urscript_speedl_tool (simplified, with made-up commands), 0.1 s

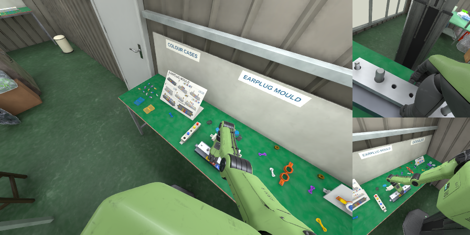R 262 768 232, 16 98 -13, -66 1 -75, 42, tips 15 17 124, 21 74 125, 4 74 125, -12 74 122. Base. Camera 825, 0 81 58, 100 0 0

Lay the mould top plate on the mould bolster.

speedl(in_tool([-0.002, -0.002, -0.004, 0.00, 0.00, 0.00]), a=5)
rq_move(177)
set_thumb([0.000, -0.127, 0.030])
set_index([0.004, 0.075, 0.015])
set_middle([0.000, 0.040, 0.010])
set_ring([0.000, 0.030, 0.005])
set_base([0.000, 0.000, 0.00])
